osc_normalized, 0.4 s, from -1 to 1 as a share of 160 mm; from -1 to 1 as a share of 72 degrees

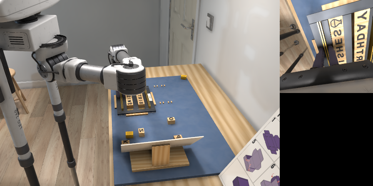R 444 211 41, 0 0 -100, 96 29 0, 14. Base. Camera 744 -839 677, -16 85 -50, 98 18 -3

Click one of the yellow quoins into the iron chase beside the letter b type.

[0.093, 0.079, 0.162, 0.000, -0.001, -0.014, 0.39, 0.000, 0.000, 0.000]
